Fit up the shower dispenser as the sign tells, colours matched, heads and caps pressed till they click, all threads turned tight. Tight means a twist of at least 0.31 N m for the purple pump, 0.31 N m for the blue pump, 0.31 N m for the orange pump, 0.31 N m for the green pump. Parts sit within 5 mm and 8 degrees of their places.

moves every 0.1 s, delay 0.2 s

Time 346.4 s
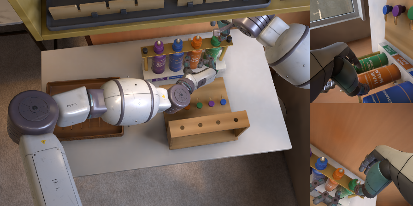C570 R559724403501600501471500596044t521526653i530591655m506591654e653696306 L545754391494537593400500493036t521481654i521403655m509446592e427678307

R496494500500479501500
R497496500500480500500
R496497500500480500500e498497502
R495497501500479500500e496497503
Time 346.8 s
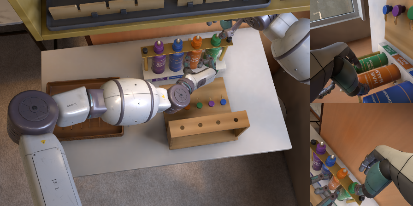C570 R557721403500600501447499585044t521526653i530591655m506591654e653696306 L545754391494537593400500493036t521481654i521403655m509446592e427678307

R495498501499479501500
R495500500499480500500 L500500500
R496502501500480500500
R496502501500479500500
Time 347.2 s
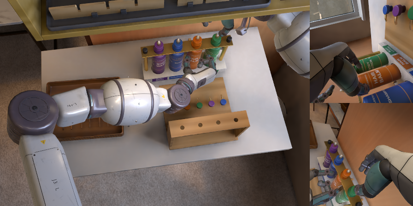C570 R555720403500600501423499564044t521526653i530591655m506591654e651696308 L545754391494537593400500493036t521481654i521403655m509446592e427678307

R495502501500479500500
R495501501499480500500
R495502501499480500500
R496502500500479499500
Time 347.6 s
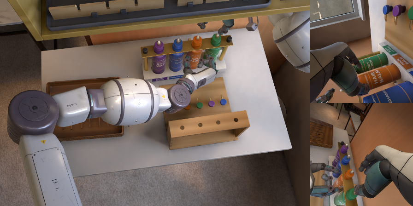C570 R553721403499600501408499539044t521526653i530591655m506591654e646697311 L545754391494537593400500493036t521481654i521403655m509446592e427678307

R496502500500479499500
R495502500500480499500e482496511
R495503500499480500500e481495512
R496503500500480500500
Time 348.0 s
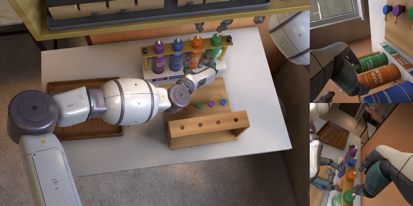C570 R552721403500600501401500514044t521526653i530591655m506591654e640697314 L545754391494537593400500493036t521481654i521403655m509446592e427678307

R496503500500479500500
R495504500500479499500
R495504499499480499500
R495504499499480499500
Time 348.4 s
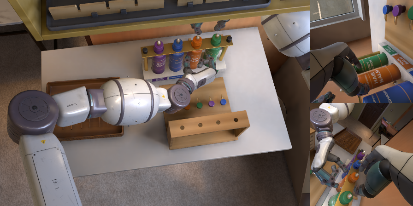C570 R550723403499600501401499485044t521526653i530591655m506591654e633696319 L545754391494537593400500493036t521481654i521403655m509446592e427678307

R496503499500480499500
R495504499500479499500
R495505498500479499500
R495505498499480499500
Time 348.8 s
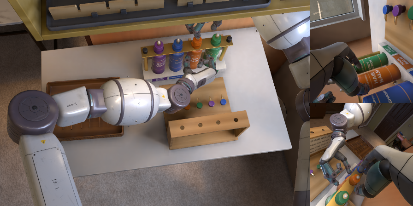C570 R548724403499600501409500458044t521526653i530591655m506591654e623694323 L545754391494537593400500493036t521481654i521403655m509446592e427678307

R495504498500480499500e476490508
R496504498500480499500e476488508
R496504498500481499500e478487507
R496504498499485499500e482488506
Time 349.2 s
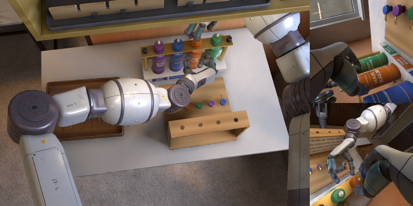C570 R546726402499600501425500433044t521526653i530591655m506591654e613692326 L545754391494537593400500493036t521481654i521403655m509446592e427678307

R498502499500490499500e490490504
R499501500500495499500
R501500500500498500500
hold
